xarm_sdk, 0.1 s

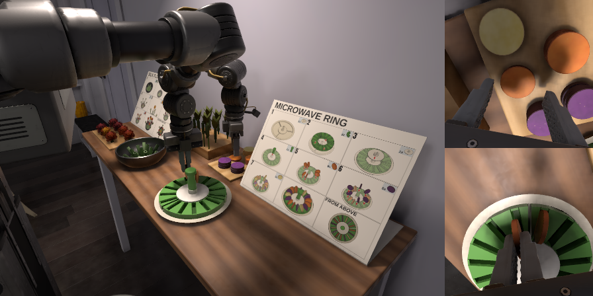R 402 41 77, 0 0 -100, 99 -10 0, 6. L 624 125 56, 0 -1 -100, -34 -94 1, 60. Base. Camera 206 -695 497, 37 83 -43, 91 -42 -4
right.set_servo_cartesian([402.3, 41.3, 77.3, -179.8, 0.2, 84.1])
right.set_gripper_position(46)
left.set_servo_cartesian([623.9, 124.7, 55.7, 179.6, -0.1, -20.2])
left.set_gripper_position(465)
base.move(0.0, 0.0, 0.0)

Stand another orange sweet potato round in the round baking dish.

right.set_servo_cartesian([402.5, 41.3, 75.2, -179.9, 0.1, 84.3])
left.set_servo_cartesian([623.4, 125.2, 54.1, 180.1, 0.1, -20.0])
